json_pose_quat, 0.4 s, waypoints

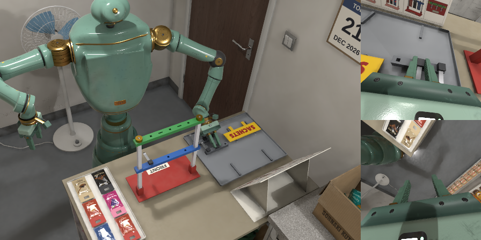R 398 -411 352, 1 0 -100, 87 -49 0, 55. L 394 455 38, 85 15 -51, 18 -98 1, 19. Base. Camera 1556 -291 1543, -65 29 -70, 35 94 7
{"right": {"position": [0.398, -0.411, 0.352], "rotation": [0.001, 0.864, 0.503, 0.003], "gripper": 0.055}, "left": {"position": [0.394, 0.455, 0.038], "rotation": [0.042, -0.864, -0.079, -0.495], "gripper": 0.019}, "base": [0.000, 0.000, 0.000]}

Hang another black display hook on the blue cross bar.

{"left": {"position": [0.395, 0.455, 0.048], "gripper": 0.000}}
